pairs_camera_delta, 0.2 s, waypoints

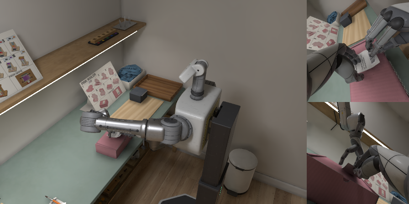R -209 206 1855, -79 22 57, -47 -82 -33, 0, tips 17 44 133, 26 55 135, 7 56 134, -11 51 130. L -284 215 1866, -5 88 48, -18 46 -87, 39, tips 14 -22 134, 25 -76 135, 6 -77 134, -11 -80 131. Base. Camera 2171, 2 -82 -58

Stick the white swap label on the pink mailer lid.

R: position x=-1 y=+0 z=+0 rotation rx=+0.1 ry=+0.0 rz=-0.1 thumb thumb_x=-5 thumb_y=+14 thumb_z=-6 index index_x=-3 index_y=-11 index_z=-4 middle middle_x=-1 middle_y=-5 middle_z=-3 ring ring_x=+0 ring_y=+0 ring_z=-1 | L: position x=+0 y=+9 z=+3 rotation rx=-1.1 ry=-0.1 rz=+0.2 grip=+7 thumb thumb_x=+0 thumb_y=+0 thumb_z=+0 index index_x=+0 index_y=-9 index_z=+2 middle middle_x=+0 middle_y=-6 middle_z=+2 ring ring_x=+0 ring_y=+0 ring_z=+0 | base forward=+0 left=+0 turn_left=+0.0
